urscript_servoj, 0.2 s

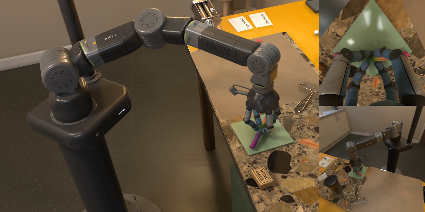R joints 127 -75 108 58 -112 -83 128, 603 258 802, 0 -1 -100, 63 77 0, 21, tips 0 -18 146, 18 0 146, 0 19 146, -19 1 147. Camera 1001 -632 1720, -52 57 -64, 80 58 -14
servoj([2.2127, -1.3161, 1.8872, 1.0177, -1.9607, -1.4439, 2.2340])
rq_move(219)
set_thumb([0.000, -0.018, 0.146])
set_index([0.018, 0.000, 0.146])
set_middle([0.000, 0.019, 0.146])
set_ring([-0.019, 0.001, 0.147])

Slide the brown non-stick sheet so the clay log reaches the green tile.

servoj([2.2157, -1.3244, 1.8926, 1.0158, -1.9556, -1.4427, 2.2338])
rq_move(244)
set_thumb([0.000, -0.015, 0.145])
set_index([0.014, 0.000, 0.145])
set_middle([0.000, 0.015, 0.145])
set_ring([-0.015, 0.000, 0.145])
